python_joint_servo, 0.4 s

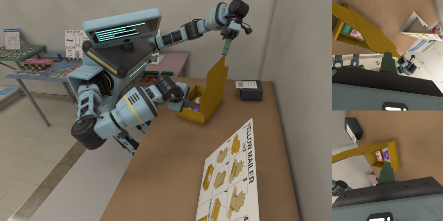R joints 123 54 -73 104 114 -71 59, 529 -159 194, 9 64 -76, -11 -76 -65, 0. L joints 138 20 -71 47 122 -100 61, 625 108 326, -11 -63 -77, 39 -74 55, 0. Torso joints 306. Base. Camera 804 -809 720, -40 68 -62, 90 43 -12
right.servo_j([2.150, 0.934, -1.280, 1.817, 1.994, -1.238, 1.022])
right.gripper.move(0.000)
left.servo_j([2.409, 0.355, -1.235, 0.824, 2.125, -1.742, 1.068])
left.gripper.move(0.000)
torso.move(0.306)
base.move(0.000, 0.000, 0.000)

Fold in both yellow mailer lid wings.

left.servo_j([2.385, 0.378, -1.231, 0.881, 2.121, -1.717, 1.085])
